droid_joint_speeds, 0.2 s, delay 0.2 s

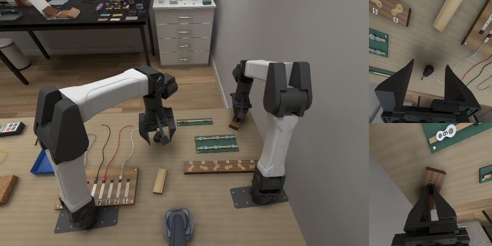R joints -4 27 91 64 93 10, 390 -322 36, -4 -4 -100, 23 97 -5, 12. L joints 45 21 83 78 88 49, 266 41 110, -5 0 -100, -8 100 1, 75. Camera -85 -9 640, 62 -8 -78, -12 -99 0

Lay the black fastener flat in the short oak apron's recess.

[0.00, 0.00, 0.00, 0.01, 0.02, 0.00, 0.76, 0.00, 0.00, 0.00, 0.00, 0.00, 0.00, 0.00]
